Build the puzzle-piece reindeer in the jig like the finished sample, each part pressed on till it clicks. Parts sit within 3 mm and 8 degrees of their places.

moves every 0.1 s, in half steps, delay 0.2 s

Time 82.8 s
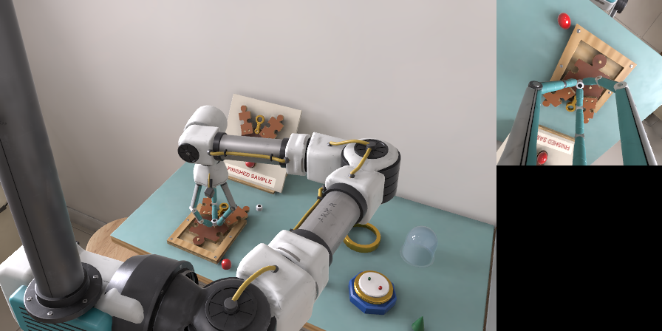C538 R474703453500600500412500547012t500488699i512507699m490507699e550622402

R497508499
R497508499
R497508499
hold
hold
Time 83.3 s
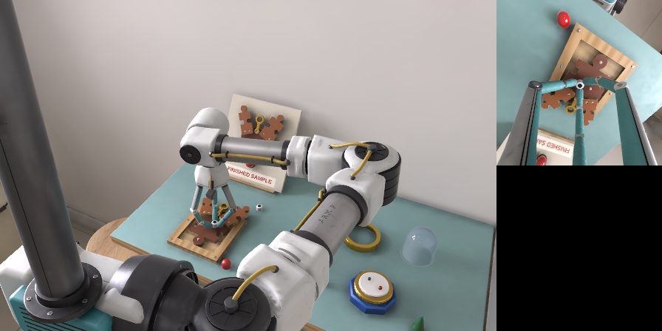C538 R474705453499600500412499547012t500488699i512507699m490507699e550623401

hold
Rt500506498i488493495m509495496
Rt500502500i496498499m503498499
Rt500499500i501500500m499500500
Rt500499500i501501500m499501500
Rt500499500i502501500m499501500
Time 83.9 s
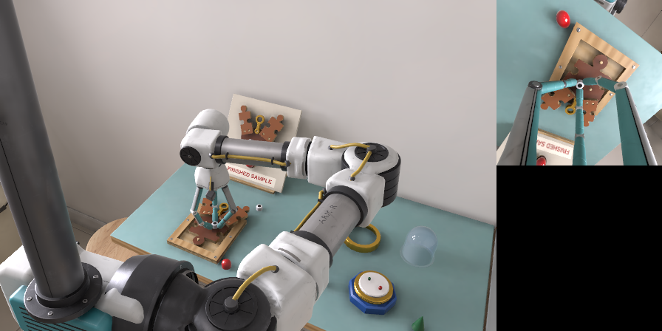C538 R474706453499600500412499547014t500487699i512508700m489507699e550624401

Rt500498500i502501500m498502500
Rt500495500i504502500m495503500
Rt500494500
Rm496501500
hold
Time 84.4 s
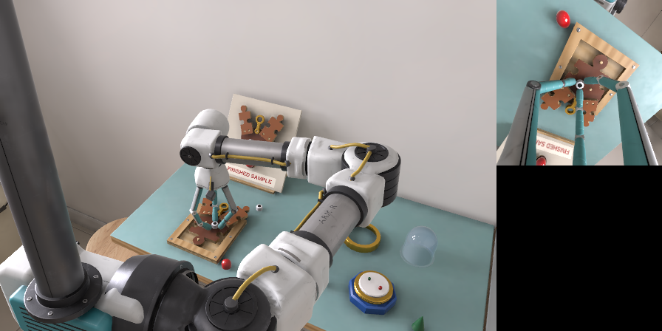C538 R474706453499600500412499547021t500484699i516509700m486509699e550624401

hold
hold
R497486499t500504501i495497500m504498501
R497474499
R497470499t500505500i495497500m504498500
R497478497t500506500i495497500m505497500
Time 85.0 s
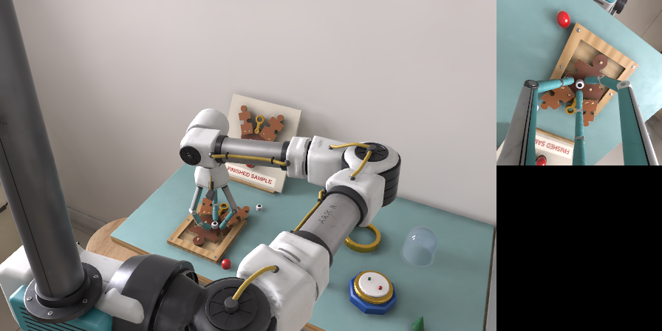C538 R474704453499600500412499547021t500483700i514508700m485509700e550623401

Rt500506500i495497500m505497500
Rt500506500i495497500m505497500
Rt500506500i495497500m505497500
Rt500506500i495497500m505497500
R497502499t500505500i495497500m505497500
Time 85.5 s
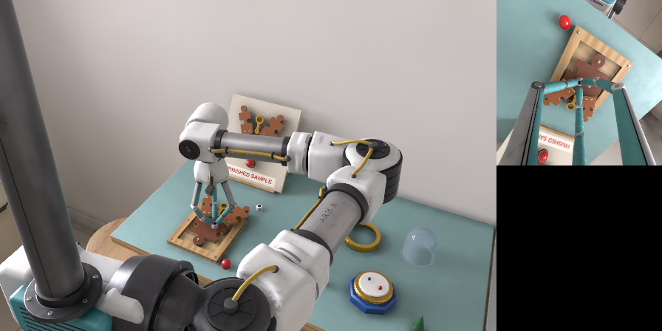C538 R474701452499600500412499547004t500492700i507504700m492505700e550621401

R497506499t500503499i496498499m504498499
R497516499t500507498i492495497m507496497
R497522499m508495497
R497526497t500507498
R499534498499500498500t500508497i491495496m509495496
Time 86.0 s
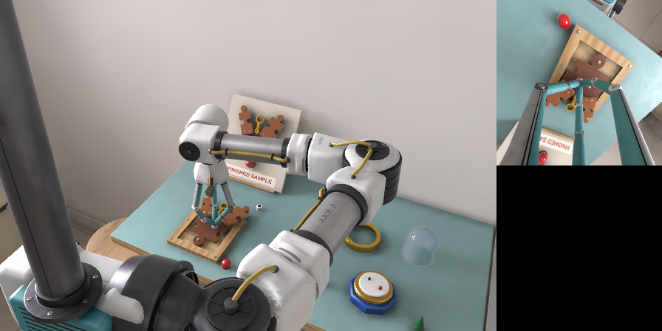C538 R474703453499600500412499547000t500495700i505503700m495503700e550622401

R497536499
R497538499i491495497
hold
R499536498
R499524498
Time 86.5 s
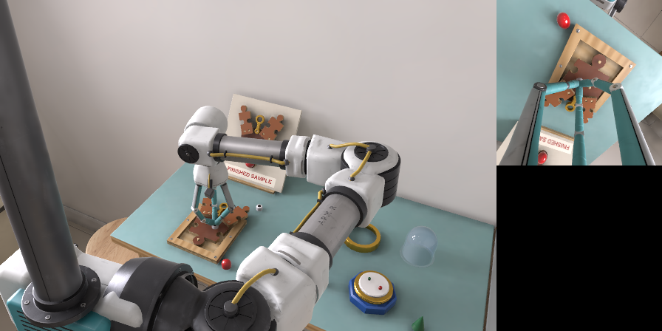C538 R474703453500600501412500547000t500494699i505503699m495503699e549623402

R499512498
R499506498
R499502496
hold
hold
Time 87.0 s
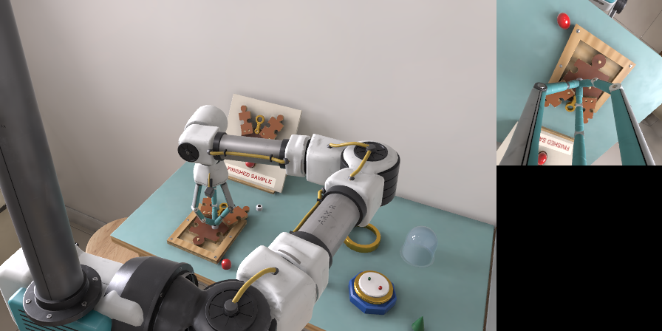C538 R474703453500600500412500547000t500495700i505503699m495503699e549623402

R499490498e505488496
R503476501500498500500t500502498i497498498m503498498
R515458511500488500500t500491499i507503499m494504499
R530448520500476500500t500484500i513507500m487507500
R554452538500460500500t500485501i513508501m487507501
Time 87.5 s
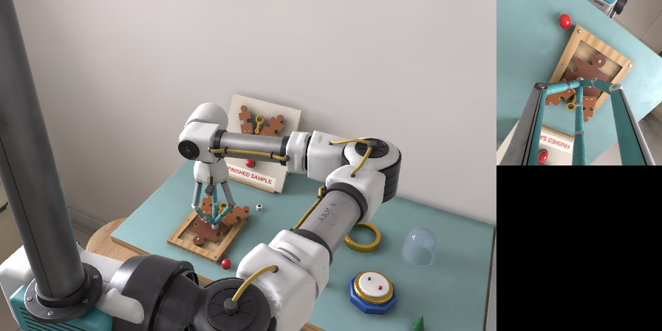C538 R474701453500600500411500546000t500494699i505503699m494503699e550621402

R575464552500448500500
R593480566500436500500i503502500m497502500
R599496570502432499500
R593516566502434499500e513514490
R580532554502444499500e509518494
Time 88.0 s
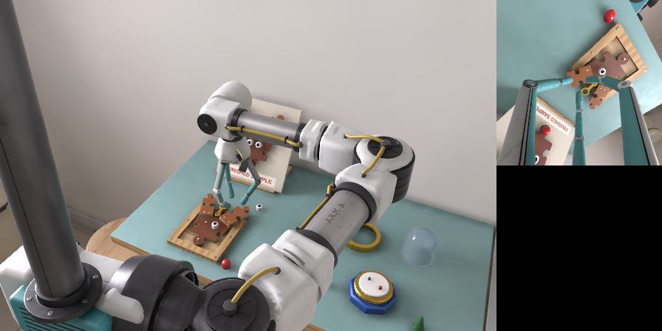C538 R491693465499600500400499507031t500478700i519511700m481511699e554619398

R554536538502460499500
R531534522502476499500
R513526510501488497500
R503520503
hold
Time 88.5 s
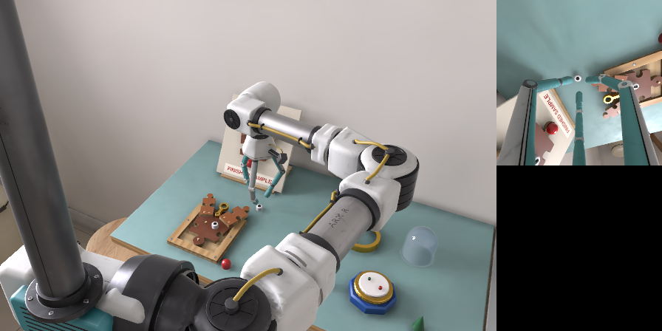C538 R503700473499600500402499479031t500478700i519511700m481511699e555621397

hold
hold
R497512499
R499526498
R499538498
